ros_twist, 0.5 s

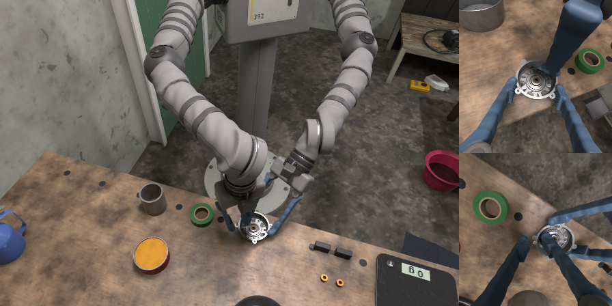R 692 -316 49, 0 0 -100, -9 100 0, 24. L 692 -253 23, 32 -64 -69, -90 -44 -1, 67. Camera 1021 -443 727, -61 19 -77, 30 95 0

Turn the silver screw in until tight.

right_twist: {linear: {x: -0.001, y: -0.002, z: 0.002}, angular: {x: 0.00, y: 0.00, z: 0.00}}
right_gripper: {position: 0.034}
left_twist: {linear: {x: 0.000, y: 0.000, z: 0.000}, angular: {x: 0.00, y: 0.00, z: 0.00}}
left_gripper: {position: 0.088}
